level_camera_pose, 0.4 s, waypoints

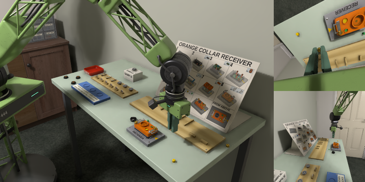R 123 526 700, 0 100 0, -53 0 85, 10. Camera 1410, -1 46 89, 100 1 0
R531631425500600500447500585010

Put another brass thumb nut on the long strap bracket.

R523631433500600500406500535000
